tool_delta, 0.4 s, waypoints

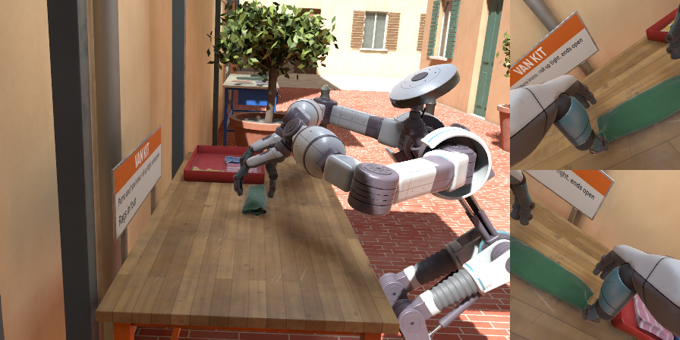R 38 530 1957, -9 100 0, -100 -9 0, 79, tips 21 8 153, 30 108 155, 6 108 155. L 25 529 1710, -9 100 -1, 100 9 0, 85, tips 21 -5 153, 30 -111 155, 5 -111 155. Base. Camera 1459, 1 26 97, 100 -4 0

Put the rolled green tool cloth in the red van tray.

R499494558509500500501t500500500i500500500m500501500 L503504559492500501505t500503500i500497500m500498500 B500500500
